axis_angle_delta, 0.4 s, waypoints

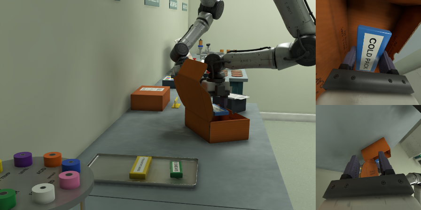R 33 -252 132, -4 59 -81, -92 28 25, 50. L 43 24 97, 0 -1 -100, -100 2 0, 58. Base. Camera 683 1263 432, -31 -92 -23, -95 32 0

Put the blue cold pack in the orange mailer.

right position: 0.0 0.0 0.0
left position: -0.1 0.1 -6.9; rotation: 0.71 -0.70 0.01 0.2; gripper: 5.4
base: 0.0 0.0 0.0
